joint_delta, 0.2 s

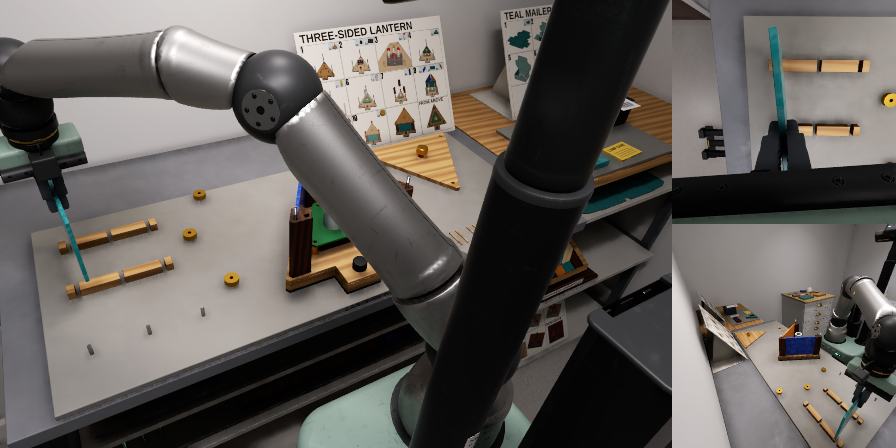R joints -35 41 12 61 -12 75 41, 541 421 163, 10 1 -99, 10 -100 0, 6. Torso joints 462. Base. Camera -210 366 660, 66 -40 -63, -48 -88 6

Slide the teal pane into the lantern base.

R539431523565507500407494 B500500500
